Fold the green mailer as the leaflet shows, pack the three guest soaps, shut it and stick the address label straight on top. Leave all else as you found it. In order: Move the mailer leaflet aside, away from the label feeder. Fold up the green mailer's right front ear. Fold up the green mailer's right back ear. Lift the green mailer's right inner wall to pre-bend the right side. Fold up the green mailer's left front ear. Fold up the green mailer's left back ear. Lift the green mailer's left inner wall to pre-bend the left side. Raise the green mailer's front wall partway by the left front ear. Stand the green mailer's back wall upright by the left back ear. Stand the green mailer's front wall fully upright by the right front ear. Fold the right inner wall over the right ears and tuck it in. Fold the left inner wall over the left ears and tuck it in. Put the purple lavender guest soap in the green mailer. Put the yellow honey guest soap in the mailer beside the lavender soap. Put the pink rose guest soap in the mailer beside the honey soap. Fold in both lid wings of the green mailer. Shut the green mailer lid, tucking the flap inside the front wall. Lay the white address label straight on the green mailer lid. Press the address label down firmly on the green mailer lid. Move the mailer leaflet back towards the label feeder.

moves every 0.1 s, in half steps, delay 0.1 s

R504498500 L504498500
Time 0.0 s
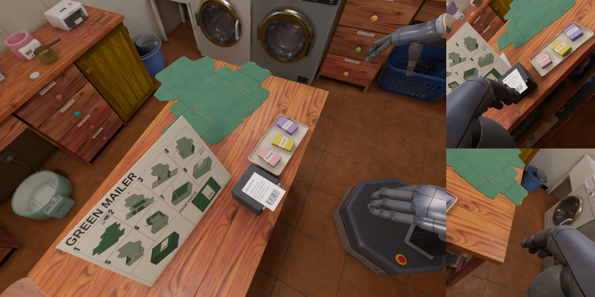C560 R612622386500600500425500566096t515488623i521606624m504606625r487607622l472604602e687589422 L575613272500600500575500434096t515512623i521394624m504394625r487393622l472396602e621626221

hold
L503502499
R502500501 L503508497499498497500
L507516494500498494500
L510522491501496492500e519508494
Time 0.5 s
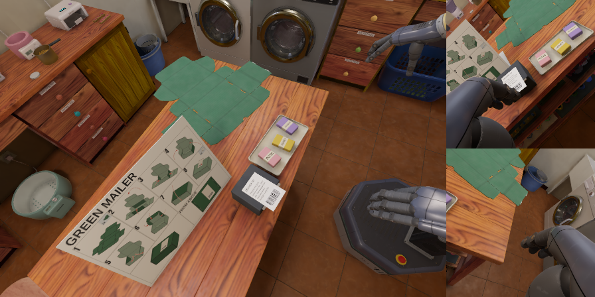C560 R612623386500600500425500566096t515488623i521606624m504606625r487607622l472604602e687589422 L576615271503600500576498435096t515512623i521394624m504394625r487393622l472396602e622627221

L512528490502496490500e524510492
L515534489501496487500e526514493
L516540487501494485500e529516496
L518546486502494484500e536518496
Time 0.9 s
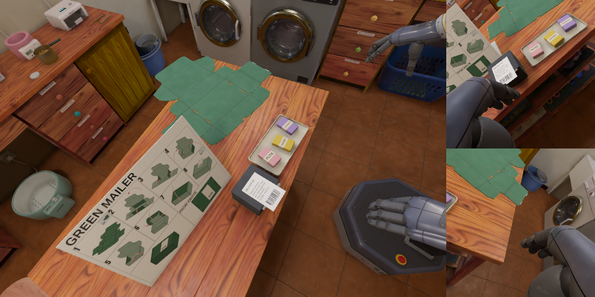C560 R612622386500600500425500566096t515488623i521606624m504606625r487607622l472604602e687589422 L578623269512599501578491438096t515512623i521394624m504394625r487393622l472396602e628630220

L525552486503494480500e540520496
L528556487504492478500e544522497
L534560489504492478500e547524501
L538564491507492477500e552526503
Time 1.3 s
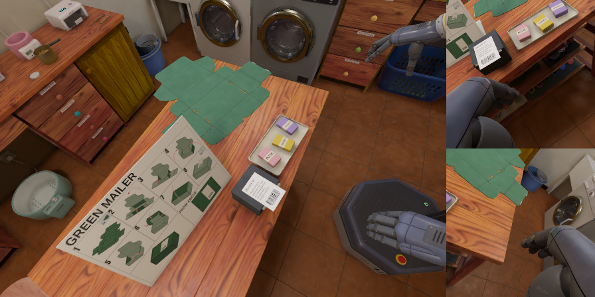C560 R612623386500600500425500566096t515488623i521606624m504606625r487607622l472604602e687589422 L585636266528596505579480442096t515512623i521394624m504394625r487393622l472396602e638635220

L542566497509492476500e555528506
L546566503512492475500e555528513
L552564509513494473500e556530517
L556564515514494473500e558528522
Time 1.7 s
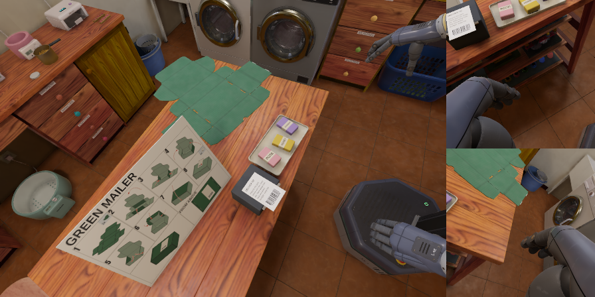C560 R612622386500600500425500566096t515488623i521606624m504606625r487607622l472604602e687589422 L595650267546587515577469444096t515512623i521394624m504394625r487393622l472396602e651641222

L557562524518494475500e560530527
L558558533520494476500e558530533
L556552543522494476500e554530538
L555546553524494477500e551530545
